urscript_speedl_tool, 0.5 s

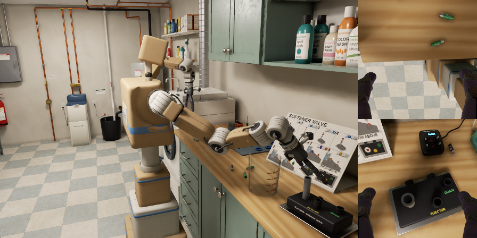R 490 466 925, 63 77 8, 13 0 -99, 126, tips 0 -74 146, 0 74 147. L 65 415 1863, 0 100 0, 29 0 -96, 126, tips 0 75 146, 0 -74 147. Base. Camera 642, -1 26 97, 100 2 0

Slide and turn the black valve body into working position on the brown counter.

speedl(in_tool([-0.015, 0.034, 0.023, 0.02, 0.02, -0.02]), a=5) # right
rq_move(35) # right
set_thumb([0.000, 0.025, 0.000]) # right
set_index([0.000, -0.024, 0.000]) # right
speedl(in_tool([0.001, 0.000, 0.000, 0.00, 0.00, 0.00]), a=5) # left
rq_move(0) # left
set_thumb([0.000, 0.000, 0.000]) # left
set_index([0.000, 0.000, 0.000]) # left
set_base([-0.001, 0.000, 0.000])
